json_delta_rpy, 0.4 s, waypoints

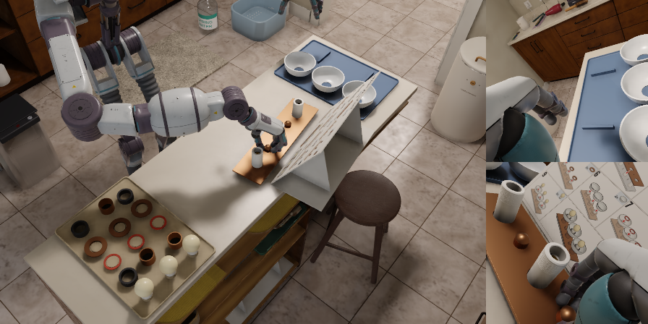R 757 156 43, 0 -1 -100, 60 80 -1, 19, tips 22 38 153, 34 77 155, 9 78 154. L 382 613 194, 0 0 -100, -70 -71 0, 119, tips 22 14 152, 34 -130 153, 9 -130 155. Camera 1557 -552 1267, -50 38 -78, 60 80 0

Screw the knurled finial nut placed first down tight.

{"right": {"position": {"x": 0.6, "y": -0.2, "z": 0.5}, "rotation": {"roll": 1.0, "pitch": 0.4, "yaw": -4.1}, "grip": 0.01, "thumb": {"thumb_x": 0.9, "thumb_y": 15.1, "thumb_z": -4.2}, "index": {"index_x": -0.9, "index_y": -6.3, "index_z": -2.4}, "middle": {"middle_x": 0.0, "middle_y": -5.9, "middle_z": -2.3}}, "left": {"position": {"x": 0.5, "y": -0.8, "z": 0.5}, "thumb": {"thumb_x": -0.1, "thumb_y": 0.1, "thumb_z": 0.0}, "index": {"index_x": -0.8, "index_y": 0.5, "index_z": -0.1}, "middle": {"middle_x": 0.0, "middle_y": -0.2, "middle_z": 0.0}}}
